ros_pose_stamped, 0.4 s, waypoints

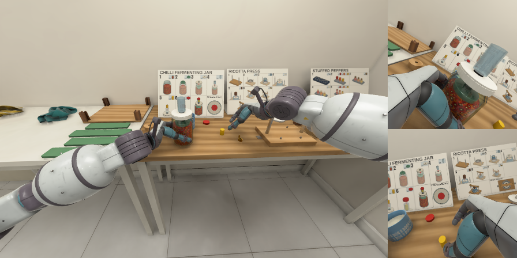R 843 -22 74, 4 62 -78, 100 -7 0, 31, tips 21 22 153, 22 94 154, 8 54 93. L 738 201 46, 61 -64 -47, -72 -69 0, 89, tips 21 0 155, 29 -109 155, 6 -110 155. Camera 267 22 383, 82 21 -53, 25 -97 0
right_pose: {position: {x: 0.8433, y: -0.0217, z: 0.0736}, orientation: {x: -0.692, y: -0.643, z: -0.240, w: 0.224}}
right_gripper: {position: 0.0314}
right_thumb: {thumb_x: 0.0209, thumb_y: 0.0222, thumb_z: 0.1532}
right_index: {index_x: 0.0215, index_y: 0.0937, index_z: 0.1543}
right_middle: {middle_x: 0.0085, middle_y: 0.0543, middle_z: 0.0929}
left_pose: {position: {x: 0.7376, y: 0.2005, z: 0.0461}, orientation: {x: 0.788, y: -0.338, z: 0.473, w: 0.202}}
left_gripper: {position: 0.0893}
left_thumb: {thumb_x: 0.0214, thumb_y: 0.0000, thumb_z: 0.1550}
left_index: {index_x: 0.0293, index_y: -0.1092, index_z: 0.1551}
left_middle: {middle_x: 0.0056, middle_y: -0.1101, middle_z: 0.1547}

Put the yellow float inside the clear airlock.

right_pose: {position: {x: 0.8449, y: -0.0036, z: 0.0506}, orientation: {x: -0.692, y: -0.644, z: -0.239, w: 0.223}}
right_gripper: {position: 0.0263}
right_thumb: {thumb_x: 0.0210, thumb_y: 0.0272, thumb_z: 0.1531}
right_index: {index_x: 0.0215, index_y: 0.0898, index_z: 0.1543}
right_middle: {middle_x: 0.0084, middle_y: 0.0540, middle_z: 0.0928}
left_pose: {position: {x: 0.7378, y: 0.2004, z: 0.0458}, orientation: {x: 0.788, y: -0.337, z: 0.473, w: 0.204}}
left_gripper: {position: 0.0746}
left_thumb: {thumb_x: 0.0220, thumb_y: -0.0310, thumb_z: 0.1560}
left_index: {index_x: 0.0283, index_y: -0.0865, index_z: 0.1535}
left_middle: {middle_x: 0.0062, middle_y: -0.0991, middle_z: 0.1538}
